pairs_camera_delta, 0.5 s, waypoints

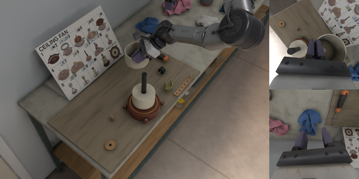R 188 -447 1468, 0 63 77, -42 70 -57, 45. L 9 -132 1169, -69 52 50, -13 -77 62, 7. Base. Camera 1105, 0 -63 -78

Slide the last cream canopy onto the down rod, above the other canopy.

R: position x=+0 y=+0 z=+0 rotation rx=+0.1 ry=+0.0 rz=+0.0 | L: position x=+4 y=+32 z=-103 rotation rx=-0.1 ry=+6.2 rz=+11.7 grip=-7 | base forward=+0 left=+0 turn_left=+0.0
